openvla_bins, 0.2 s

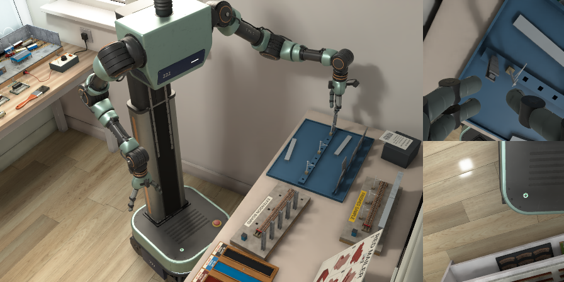R -283 245 2022, 3 77 64, 72 -46 51, 126, tips 0 -75 146, 12 74 147, -12 74 147. L 530 -144 2038, 5 76 65, -2 65 -76, 22, tips 0 20 145, 12 -19 147, -12 -19 147. Base. Camera 2139, -4 -77 -64

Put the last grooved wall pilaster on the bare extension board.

128 128 128 128 128 128 255 128 128 128 128 128 128 128 128 128 129 134 134 128 127 128 45 128 128 128 128 128 128 128 128 128 128 128 128
